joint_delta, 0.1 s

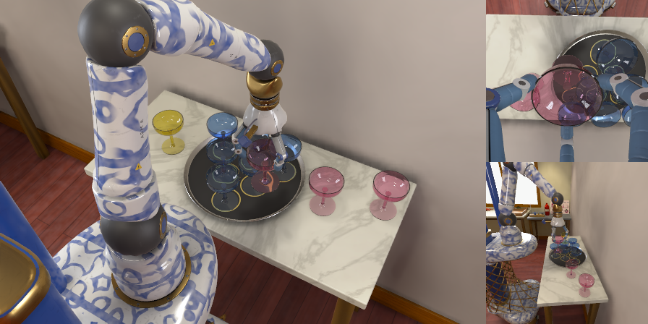R joints -24 10 -39 123 7 49 -80, 403 -79 234, 0 -2 -100, 49 87 -1, 81, tips 0 -49 147, 43 24 146, -42 24 147. Torso joints 521. Base. Camera -230 -405 1011, 56 34 -75, 49 -87 -3

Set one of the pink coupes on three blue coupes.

R451499532478497521584485t500511499i485492498m515492498 B500500500
